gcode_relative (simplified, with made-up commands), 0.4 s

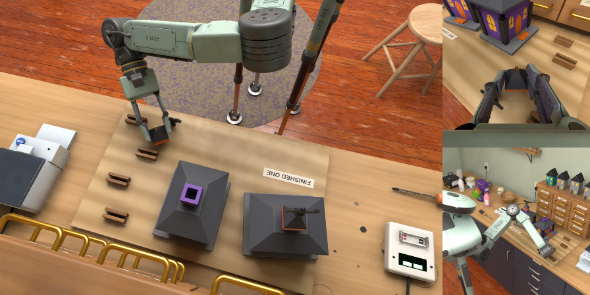R 712 -75 61, 51 64 -58, 78 -62 0, 41. Base. Camera 920 242 713, -35 -21 -91, -51 86 -1

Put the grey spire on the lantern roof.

G91 G1 X9.6 Y14.3 Z76.5 A0.0 B0.0 C-8.5 S31.6
